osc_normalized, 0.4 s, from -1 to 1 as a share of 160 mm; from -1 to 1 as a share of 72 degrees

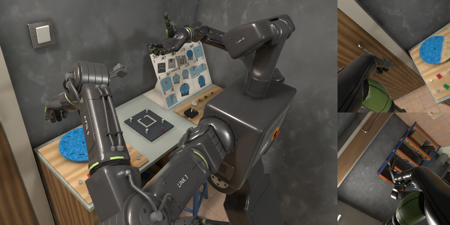R 406 -16 520, 4 76 64, 2 64 -76, 96, tips 15 -12 123, 21 106 124, 4 106 125, -13 107 122, -28 104 102. L 334 385 382, 0 0 -100, -100 0 0, 96, tips 15 12 123, 21 -106 124, 4 -106 125, -13 -107 122, -28 -104 102. Base. Camera -164 679 864, 45 -65 -61, -77 -63 9

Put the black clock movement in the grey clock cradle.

[0.557, -0.508, 0.047, 0.346, 0.583, -0.170, -1.00, 0.000, 0.000, 0.000, 0.000, 0.000, 0.000, 0.000, 0.000, 0.000, 0.000, 0.000, 0.000, 0.000, 0.000, 0.000, -0.002, -0.002, 0.001, 0.000, 0.000, 0.000, -1.00, 0.000, 0.000, 0.000, 0.000, 0.000, 0.000, 0.000, 0.000, 0.000, 0.000, 0.000, 0.000, 0.000, 0.000, 0.000, 0.000, 0.000, 0.000]
